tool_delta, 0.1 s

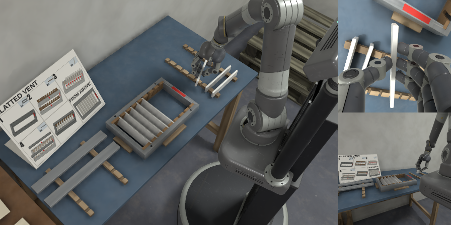R 223 1267 1142, -25 97 -1, -91 -23 35, 3, tips 0 -15 175, 30 10 178, 0 11 177, -30 11 178. Camera 1392, 5 81 58, 100 -6 0

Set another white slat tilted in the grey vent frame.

R530511505492512478497t500529484i500484492m500487494r500483493
